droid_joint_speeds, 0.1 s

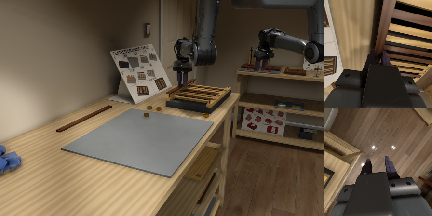R joints -14 8 10 114 -5 -83 3, 408 -378 144, 29 -20 -94, -10 -98 18, 40. L joints 8 -3 -14 86 -8 -94 -30, 463 123 83, 0 0 -100, -79 -61 0, 21. Torso joints 669. Base. Camera -882 873 469, 86 -40 -32, -42 -91 0

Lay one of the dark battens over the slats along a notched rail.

[0.00, 0.00, 0.00, 0.00, 0.00, 0.00, 0.00, 0.57, 0.02, 0.00, -0.01, -0.10, 0.01, 0.08, 0.01, 1.00, 0.000, 0.000, 0.000, 0.00]
